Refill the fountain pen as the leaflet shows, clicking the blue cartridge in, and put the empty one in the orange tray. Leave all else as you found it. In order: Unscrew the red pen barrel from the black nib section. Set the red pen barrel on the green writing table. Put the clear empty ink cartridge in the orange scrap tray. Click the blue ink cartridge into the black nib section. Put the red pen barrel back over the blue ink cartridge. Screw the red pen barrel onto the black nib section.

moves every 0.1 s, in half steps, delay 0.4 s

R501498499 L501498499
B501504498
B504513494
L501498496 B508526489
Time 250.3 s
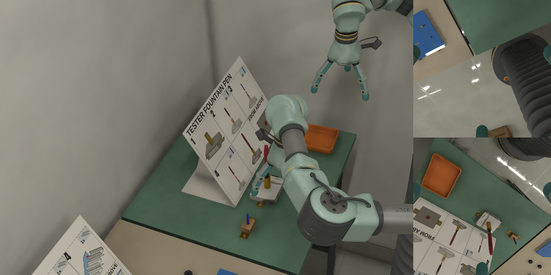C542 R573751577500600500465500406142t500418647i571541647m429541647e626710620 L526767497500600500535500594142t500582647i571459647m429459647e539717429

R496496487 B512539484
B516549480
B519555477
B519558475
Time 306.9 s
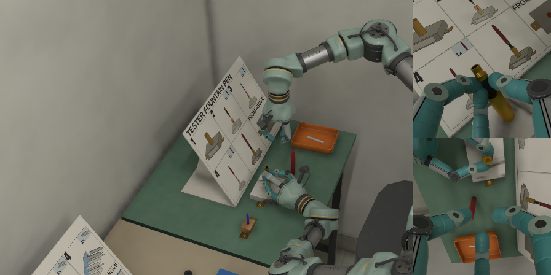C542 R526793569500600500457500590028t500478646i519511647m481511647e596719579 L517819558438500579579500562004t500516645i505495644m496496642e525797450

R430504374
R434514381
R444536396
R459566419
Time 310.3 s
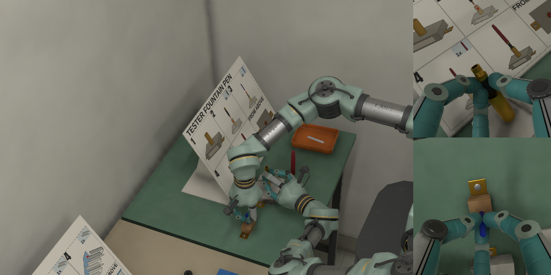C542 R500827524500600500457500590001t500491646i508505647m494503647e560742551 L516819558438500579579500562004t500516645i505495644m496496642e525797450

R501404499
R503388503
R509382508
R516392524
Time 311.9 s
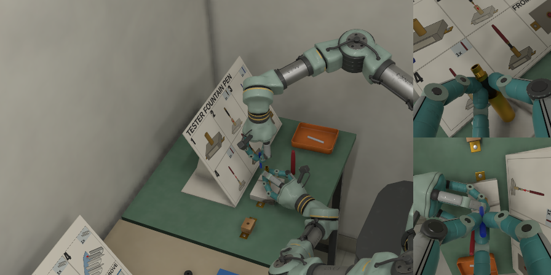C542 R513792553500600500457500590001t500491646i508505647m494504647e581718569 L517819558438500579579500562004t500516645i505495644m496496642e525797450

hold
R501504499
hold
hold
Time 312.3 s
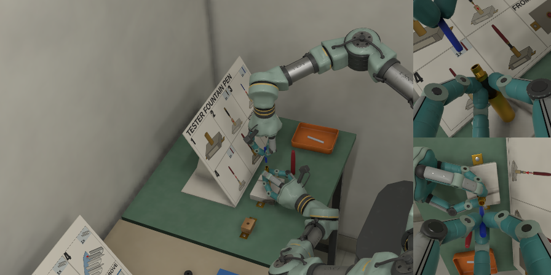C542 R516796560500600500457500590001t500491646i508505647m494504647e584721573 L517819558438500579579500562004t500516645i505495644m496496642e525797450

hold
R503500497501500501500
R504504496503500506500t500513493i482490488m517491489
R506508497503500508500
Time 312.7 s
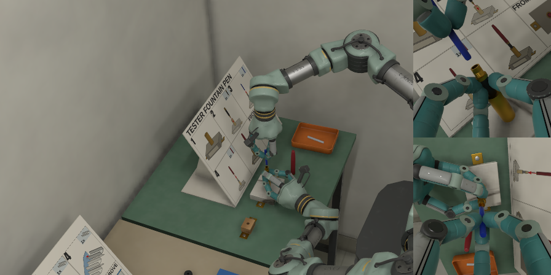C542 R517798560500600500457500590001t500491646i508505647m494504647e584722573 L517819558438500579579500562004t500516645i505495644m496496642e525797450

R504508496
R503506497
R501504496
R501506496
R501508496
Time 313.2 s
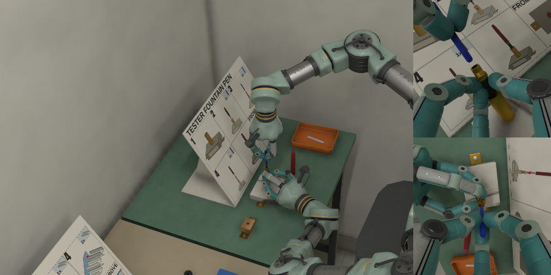C542 R517799560498600501457498590001t500491646i508505647m493504647e585723574 L517819558438500579579500562004t500516645i505495644m496496642e525797450

R503510497
R501512499
R501512499
R500510497
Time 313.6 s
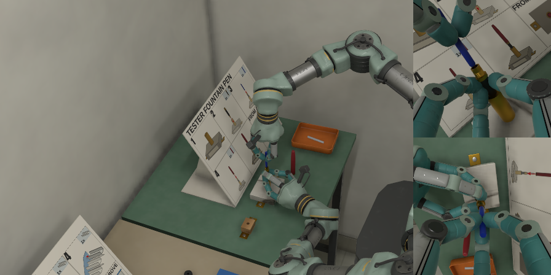C542 R517801560496600501457497590001t500491646i508505647m493504647e586724575 L517819558438500579579500562004t500516645i505495644m496496642e525797450

R501506496
hold
hold
hold
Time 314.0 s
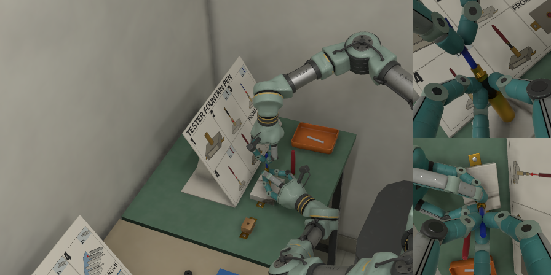C542 R517803560496600501457497590001t500491646i508505647m493504647e586725575 L517819558438500579579500562004t500516645i505495644m496496642e525797450

R501504499
R501506499
R501510499
R503512497
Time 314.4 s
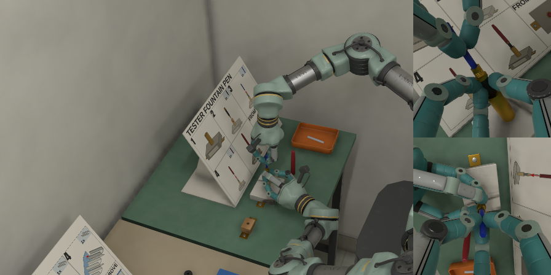C542 R517804560496600501457497590001t500491646i508505647m493504647e585726575 L517819558438501579579500562004t500516645i505495644m496496642e525797450

R503516497
R503518497
R503520497
R503522497
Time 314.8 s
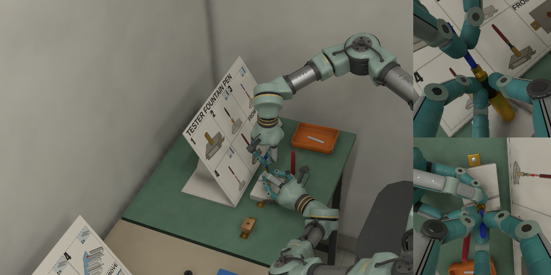C542 R517804560496600501457497590001t500491646i508505646m493504647e585726575 L517819558438501579579500562004t500516645i505495644m496496642e525797450

R503524497
R503524497i483490489m518490488
hold
hold
R504518499
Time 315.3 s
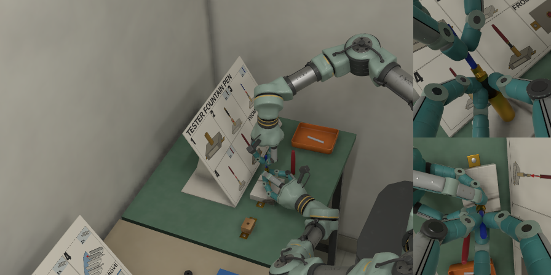C542 R517805560495600501458497590001t500491646i508505646m493504646e585726575 L517819558438501579579500562004t500516645i505495644m496496642e525797450

R504512499
R503506497
R503502497
R503502497
R503502497
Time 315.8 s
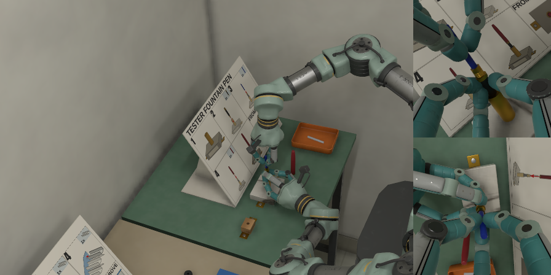C542 R517805560495600501458497590001t500491646i508505646m494504646e585727575 L517819558438501579579500562004t500516645i505495644m496496642e525797451

hold
hold
R503500497
R503496497
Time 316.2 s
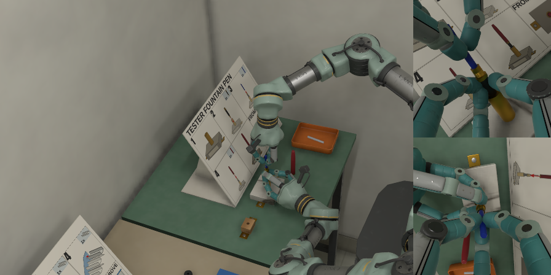C542 R517804560496600501457497590001t500491646i508505646m494504646e585726575 L516819558438501579579500562004t500516645i505495644m496496642e525797450

R503494497
R503490497
hold
hold
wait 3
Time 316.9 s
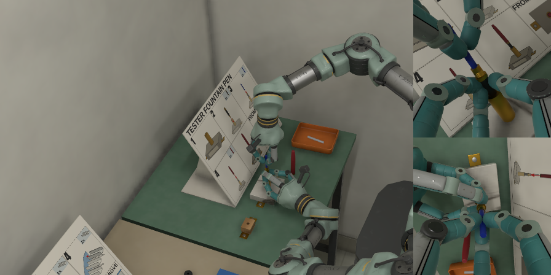C542 R517804560496600501457497590001t500491646i508505646m494504646e586726575 L516819558438500579579500562004t500516645i505495644m496496642e525797450

R500496497t500510494i487492491m514492491
R500498497t500504498i495497497m505497497
Rt500499500i501500500m499500500
Rt500498500i502501500m498501500
Rt500497500i502502500m498502500
R501494496t500496500i503502500m497502500
R501476496t500490500i508505500m490506500
R501456496t500492500
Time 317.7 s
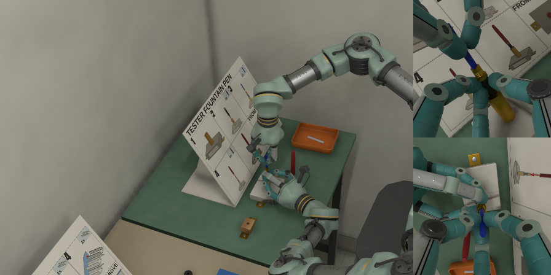C542 R517804560496600501457497590004t500489647i510505647m492504647e586726575 L516819558438500579579500562004t500516645i505495644m496496642e525797450

R503432497
R509420503500498500500
R523432517500492500500
R542456532500484497500
R565488548500476497500
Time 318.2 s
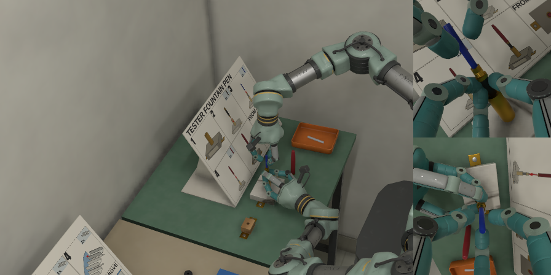C542 R517801560496600501457497590021t500480647i516509647m485509647e586724575 L517819558438501579579500562004t500516645i505495644m496496642e525797450

R580512561500470494500
R585534565500470494500
R579548559500472494500
R563562547499480496500
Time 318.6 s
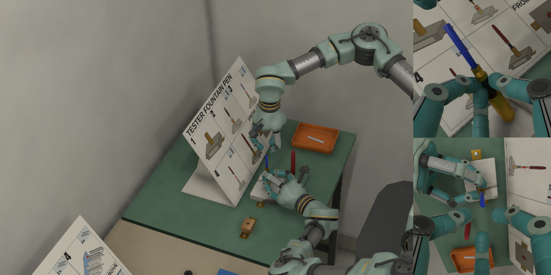C542 R520791562496600501454497589026t500479647i518511647m481511647e590718576 L517819558438500579579500562004t500516645i505495644m496496642e525797450

R546570533500486497500
R530566521
R517554511
R510532504
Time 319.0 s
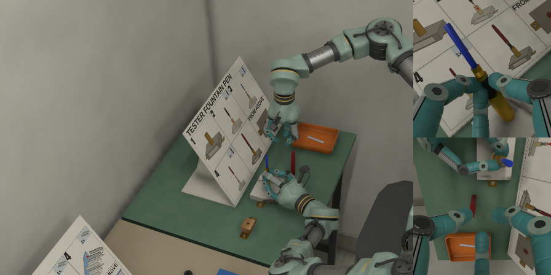C542 R532795572499600500440499580026t500479647i518511647m481511647e601719582 L517819558438500579579500562004t500516645i505495644m496496642e525797450

hold
hold
hold
hold
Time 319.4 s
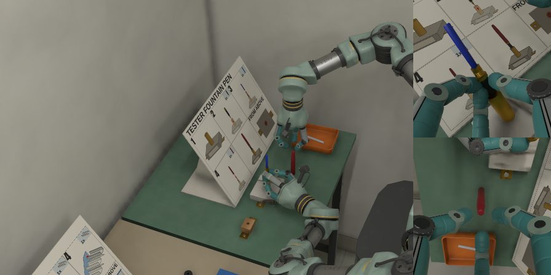C542 R538806577500600500436500577026t500479647i518511647m481511647e605725585 L517819558438501579579500562004t500516645i505495644m496496642e525797450

R500518497
R500540500
R500566500
R501580499
R501574496
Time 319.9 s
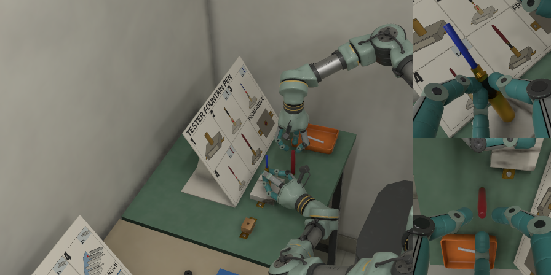C542 R539808578500600500436500577026t500479647i518511647m481511647e606727585 L517819558438500579579500562004t500516645i505495644m496496642e525797450

R503560497
R501536499
hold
hold
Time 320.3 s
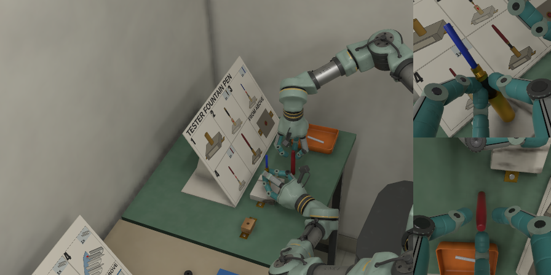C542 R539817578500600500436500576026t500479647i518511647m481511647e604732585 L517819558438500579579500562004t500516645i505495644m496496642e525797450

hold
hold
Rt500504500i496497500m504498500
Rt500505500i495497500m505497500
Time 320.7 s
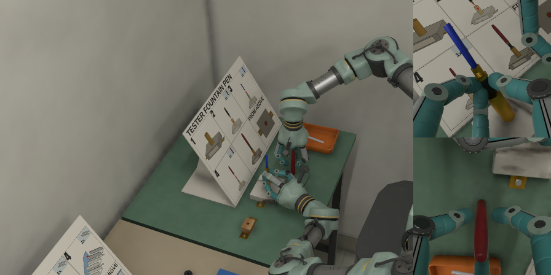C542 R539825578500600500436500577026t500479647i518511647m481511647e603736585 L517819558438501579579500562004t500516645i505495644m496496642e525797450

Rt500505500m505497500
Rt500505500i495497500m505497500
Rt500505498i494497497m506497497
Rt500502500i498499500m502499500
Rt500503498i495497497m505497497
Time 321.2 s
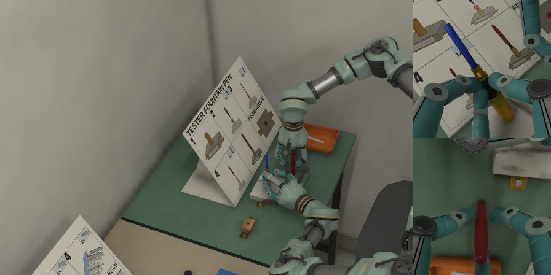C542 R539825578500600500436500577021t500482647i516509647m484509647e603737585 L517819558438500579579500562004t500516645i505495644m496496642e525797450

Rt500507497i491495495m509495495
R501494496t500509495i488493493m512493493
R501486496
R501472496t500509495i488493493m512493493
